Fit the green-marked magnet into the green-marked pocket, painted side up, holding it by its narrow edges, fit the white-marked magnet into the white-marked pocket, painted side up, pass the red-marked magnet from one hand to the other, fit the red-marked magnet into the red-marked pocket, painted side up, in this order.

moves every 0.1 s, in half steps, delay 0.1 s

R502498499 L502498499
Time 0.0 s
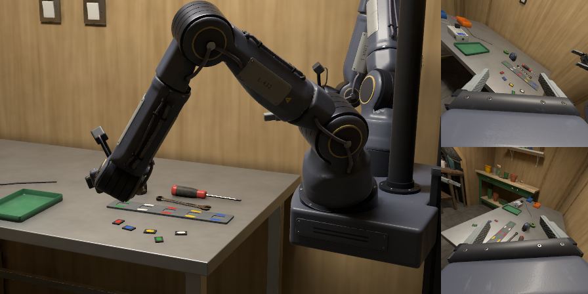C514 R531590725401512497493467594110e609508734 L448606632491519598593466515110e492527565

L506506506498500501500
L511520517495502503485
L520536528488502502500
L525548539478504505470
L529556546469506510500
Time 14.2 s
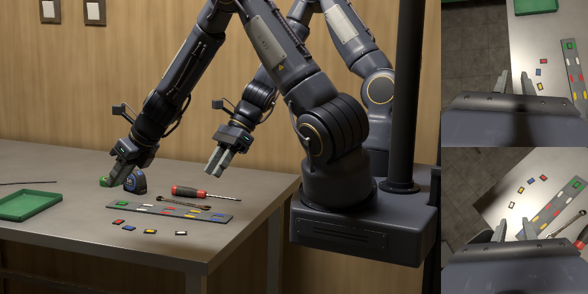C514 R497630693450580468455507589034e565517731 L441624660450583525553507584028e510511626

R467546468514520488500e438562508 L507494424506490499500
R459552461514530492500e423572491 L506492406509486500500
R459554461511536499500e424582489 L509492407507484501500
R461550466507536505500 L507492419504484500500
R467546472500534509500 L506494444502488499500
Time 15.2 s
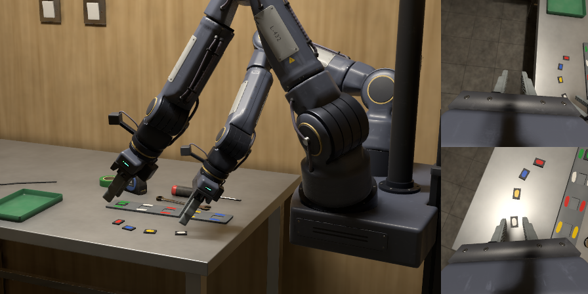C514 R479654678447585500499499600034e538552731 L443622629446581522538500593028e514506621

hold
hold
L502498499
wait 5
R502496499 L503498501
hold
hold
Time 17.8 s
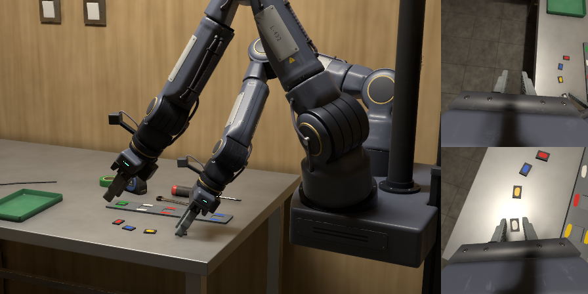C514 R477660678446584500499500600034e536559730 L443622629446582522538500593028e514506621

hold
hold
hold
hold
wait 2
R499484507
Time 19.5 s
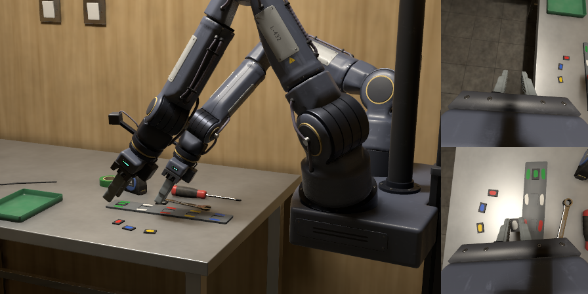C514 R463651710452587507526507596019e544550736 L443621629446582522538500593028e514506621

R467518556497516499500
R477518533
R486514517500504500500
R494506506
R500502500500500500500
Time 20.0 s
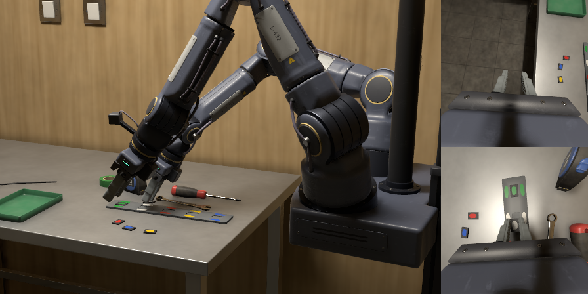C514 R455655723455588510537509592019e542558738 L443621629446582522538500593028e514506621

hold
hold
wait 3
R496502502
R491508505
R490512503
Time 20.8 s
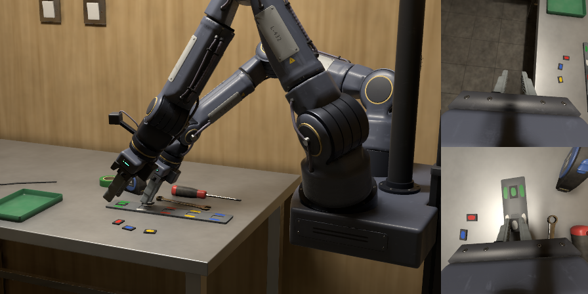C514 R454656723455589510537508592019e542559738 L443621629446582522538500593028e514506621

R492510502
R495506503
R497502504
R500502504
R500500504
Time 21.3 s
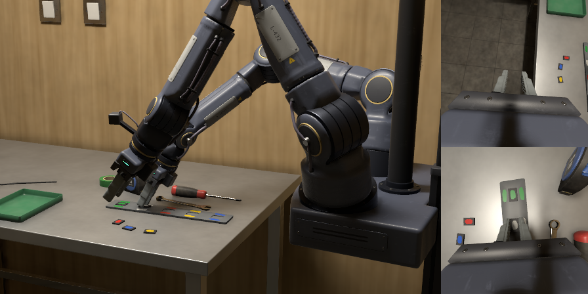C514 R452659724455589510537509592019e541563737 L443621629446582522538500593028e514506621

R501500502506500503500
R502500499515500508500
R503502496517500507500
R504502498513500507500
R502502499506500503500
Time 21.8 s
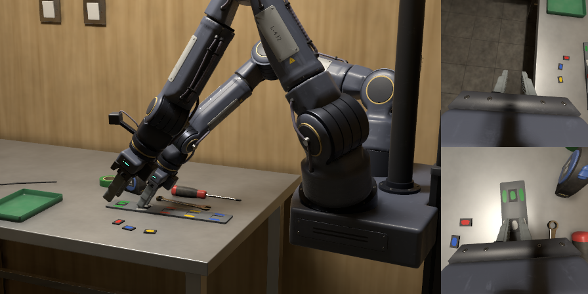C514 R451659725451585519537501593019e539560734 L443621629446582522538500593028e514506621

hold
hold
R502500499500500500510
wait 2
R502498499
hold
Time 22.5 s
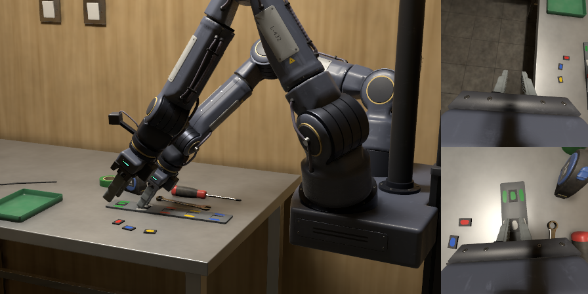C514 R451659725450584520537500593024e538559733 L443621629446582522538500593028e514506621

hold
hold
hold
R504482500 L501506515501496497500
R507460501 L501512531503490496500
R514436504 L498514542503482494500
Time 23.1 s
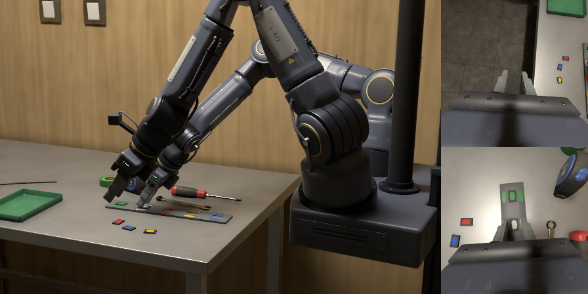C514 R452657725450584520537500593029e538558733 L443622632447582521536499593028e514506621

R523422506 L499516548503474489505
R544416510 L497518549504468486500
R562416514 L496518552506466486500
R578424522 L496518552506464486500
R587438523 L498518551506464486500
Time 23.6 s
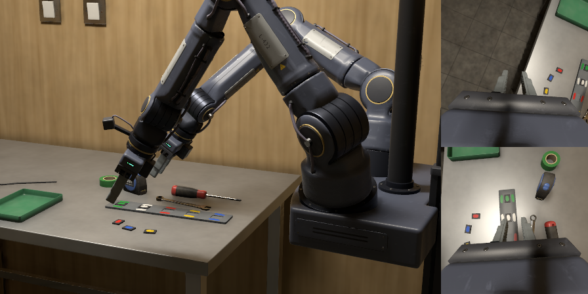C514 R463636727449584520537500593029e549541737 L441628645452587511509492599033e509510622

R596450526 L497520554508466485500
R603458527 L497520554508466485500
R602470525 L498522551506466486500
R602476525 L498522551506466486500
R592482523 L496522552507464483500e461546512
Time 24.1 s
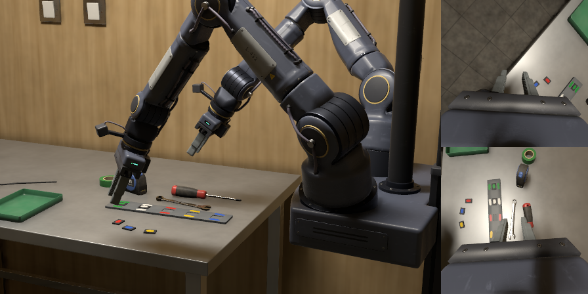C514 R488624735449584520537500593029e571523741 L440634659463593502475488596033e501517625

R578488519 L496522552508464485500e457550505
R552494513 L494522548506466486500e462552509
R533496507 L496524552506466486500e464558513
R514498501 L495524550506466486500e463564511
L496526548506466486500e464568508
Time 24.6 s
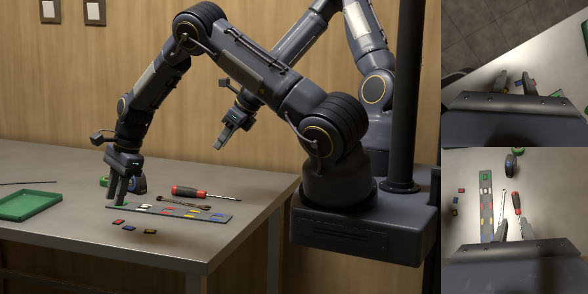C514 R504622739450584520537500593029e586516740 L439640674477597497443489582033e491531628

R502498499 L496526548506466486500e468572513
L497528549508464485500e474576519
L496528548508464485500e479578516
L497530545507466487500e482582517
L497534540505470488500
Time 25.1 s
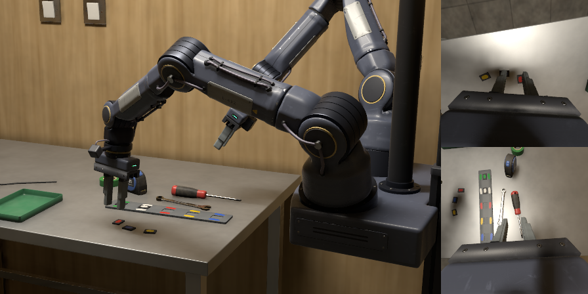C514 R504621739450584520537500593029e586515740 L437648687493600498419496558033e483550632

L497536533505474488500
L499530523503484494500e501560520
L501524511504492498500e498540508
L501512502e496520502
L502502499500500500500e499512503
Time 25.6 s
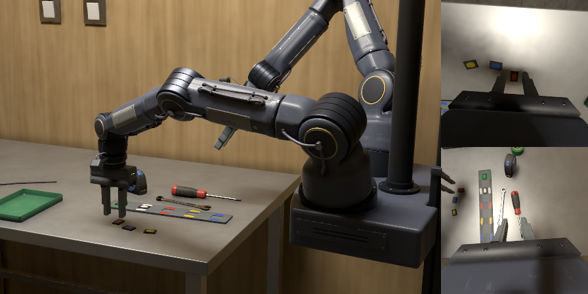C514 R504622739450584520537500593029e586515740 L437656694500600500410500544033e482567637

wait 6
L501498497
hold
L501498497
L501498497
hold
hold
hold
hold
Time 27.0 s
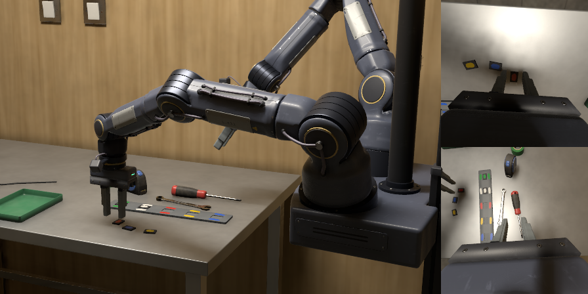C514 R504621739450584520537500593029e586515740 L436656694500600500410500544033e482567637

hold
L501510497
L501520497
L501522497
L501516497
L502510499
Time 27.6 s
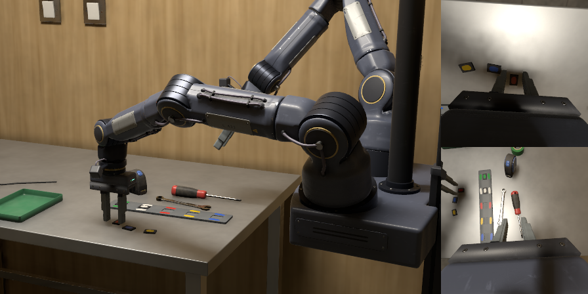C514 R504621739450584520537500593029e586515740 L436660693500600500410500544033e482570637

L502508499
hold
hold
L501496497500500500466
hold
L502498499
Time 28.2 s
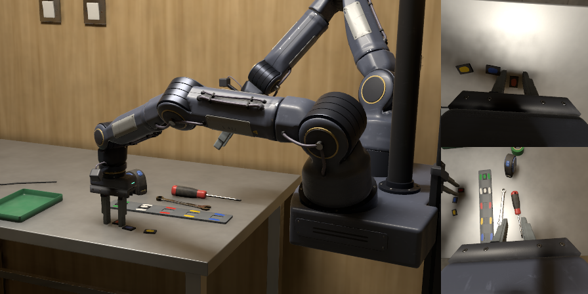C514 R504621739450584520537500593029e586515740 L436662693500600499410500544033e482572638

hold
hold
hold
hold
hold
R502498490 L505484497502502499500
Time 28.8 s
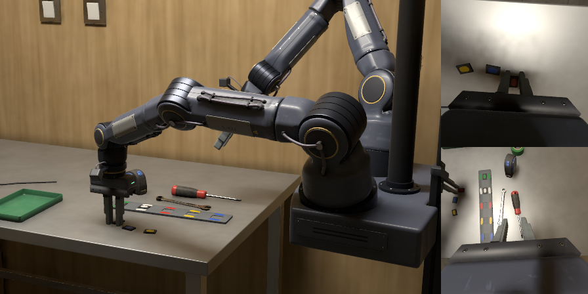C514 R504621739450584520537500593029e586515740 L436661693500600499410500544019e482572638

R500496484 L511468499502506499500
R498494476500496500500 L519458501504514495500
R498494471499492498505 L527460504506524490500
R499494464501488497500 L534464504507530487500
R498492458501486497500 L541468505507534487500
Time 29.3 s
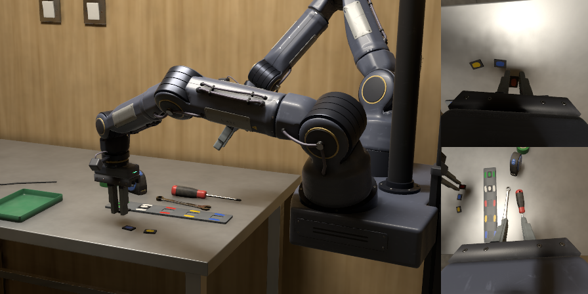C514 R503621734450585518533500594029e585515739 L441653694505600503417503555019e481565635

R496492450499484498500e492500498 L546470505510534488500
R493492445499484498500e488502499 L547474507509534486500
R494496442499482498500 L547476507507534487500
R490498439499480498500 L549478508507534487500
R489500442500482496500 L548480506509532486500
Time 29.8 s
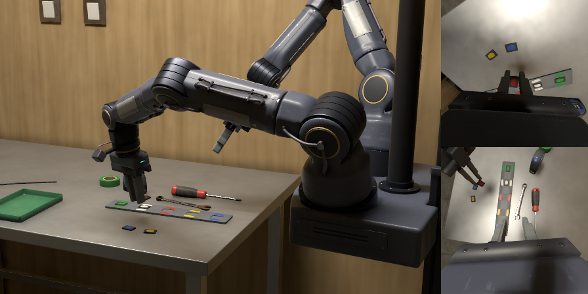C514 R502619720449586510518500598034e583514737 L453646696518598506439506579019e480560630

R487502441500482496500 L551484507509534486500
R483510443499480498500 L551486507507534487500
R482516449499482498500 L551486507507534487500
R480520459499486498500 L551486507509532486500
R480524467499492498500 L551488507509532486500
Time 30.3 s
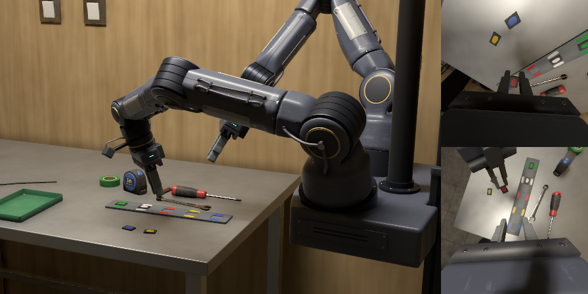C514 R497622706451587501501500600034e575517736 L466643699531595505467506594019e479559629

R481526476500496500500 L553488506509534486500
R483524486 L554490507508534489500
R486520491 L553490506506528490500
R491514496 L550492505505520493500
R496510497 L539494502503510496500
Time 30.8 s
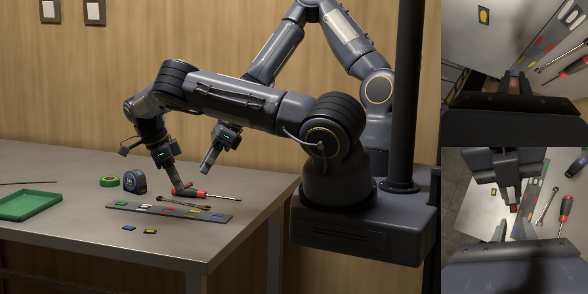C514 R492628701451587500499500600034e565523737 L480640701542591501496501600019e480560630

R497506499 L527496499
L513498500
L506498499
L502498499
hold
hold
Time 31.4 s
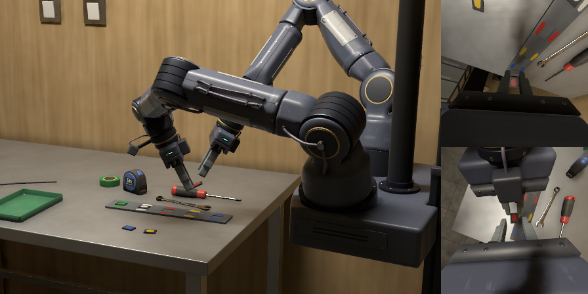C514 R491630701451587500499500600034e564524737 L484640701543590500498500600019e480559630

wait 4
R495510498
R489520497
R488524495
R491518496499500503500
R492512498
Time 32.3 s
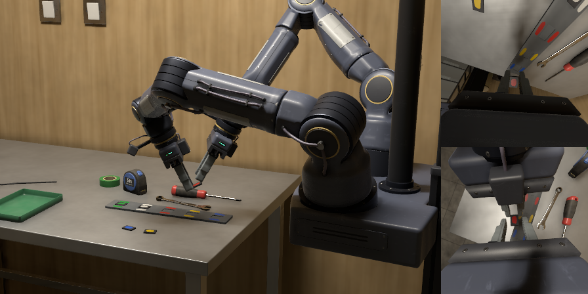C514 R489633701451587500499500600034e561527738 L484640701543590500498500600019e480559630

R495508498
hold
hold
R502498499500500500466
hold
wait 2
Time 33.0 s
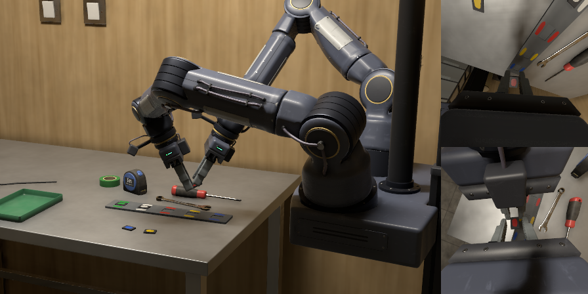C514 R488635701451587499499500600034e559530738 L484640701543590500498500600019e480559630

hold
hold
hold
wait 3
L502498499500502500515
hold
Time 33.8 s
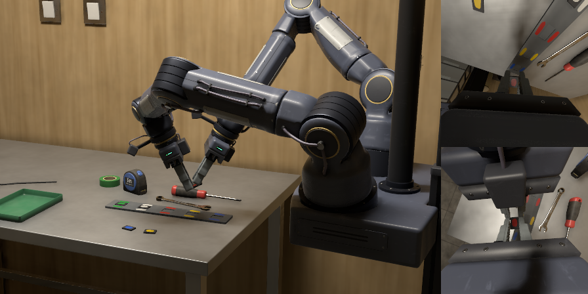C514 R488635701451587499499500600019e559530738 L484640701543590500498500600019e480559630

hold
hold
hold
hold
hold
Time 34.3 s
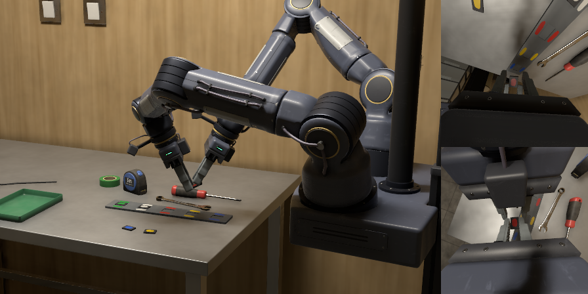C514 R488635701451587499499500600019e559530738 L484640701543590500499500600034e480559630

hold
R496506505500502504500 L486496496
R489514513500508509500 L471490488
R483524523499516512500 L462484471
R478530530501522518500 L458476448
R474534532499524523500 L464472424
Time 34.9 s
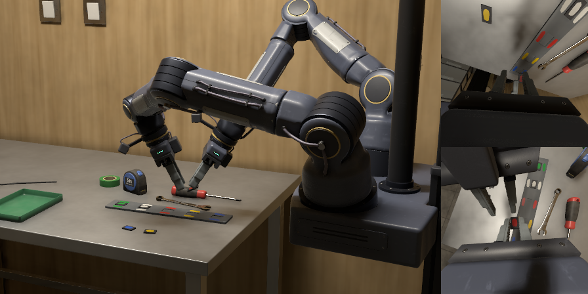C514 R485639705445584503507500600019e558535741 L478637697543590500499500600034e479559628

R471534531497526524500 L473468412e485460426
R469534528499528523500 L486470406e491454421
R470538525500528525500 L492472404
R475534520499524523500 L498476420
R479532516499520519500 L499480435
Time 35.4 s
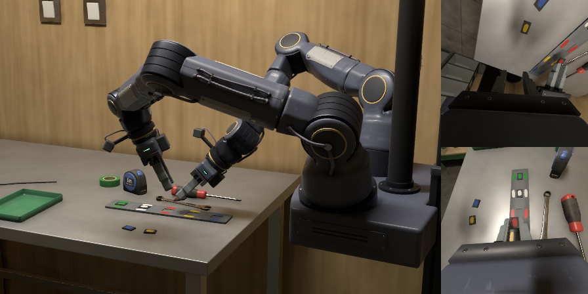C514 R477650712431570517530506595019e556558751 L472630673543590500499500600034e476548608

R485524510499512512500 L501486456
R489518506499506507500 L503490471
L502494487
R500502500500502500500 L502498495
hold
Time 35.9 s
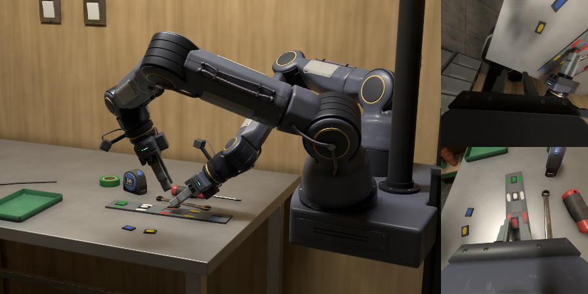C514 R473655715427564523537510592019e555571752 L472627665543590500499500600034e477543599

hold
hold
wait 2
R494504506
R485510510501500502500
R485512510
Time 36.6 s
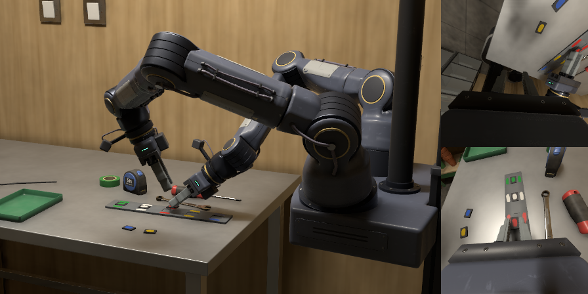C514 R472655715427565523538509592019e555571751 L472627665543590500499500600034e477544599

R489508508
R494506506
R497504504
R497502504
R499500503503500501500
